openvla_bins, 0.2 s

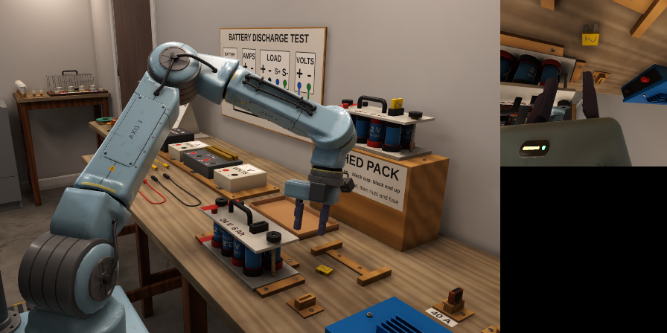R 137 123 865, -12 99 10, 88 15 -46, 40. Camera 467, 0 -96 -29

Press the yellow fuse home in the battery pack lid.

143 152 122 124 156 140 141
